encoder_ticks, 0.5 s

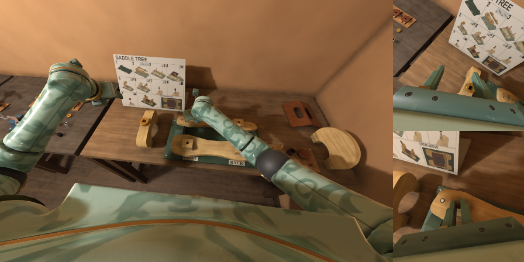R joints 42 -3 -55 71 38 -76 -133, 533 82 121, 50 30 -81, 50 -86 -1, 11. L joints 17 52 -9 123 67 -112 -95, 465 404 274, 58 23 -78, 37 -93 0, 66. Torso joints 486. Base. Camera 97 8 650, 54 6 -84, 11 -99 0
2521,2015,1422,2860,2480,1180,530,11,2241,2641,1942,3443,2811,779,965,66,486,0,0,2048

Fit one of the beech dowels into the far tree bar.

2528,2013,1428,2872,2495,1148,538,26,2241,2641,1942,3443,2810,780,965,66,486,0,0,2048
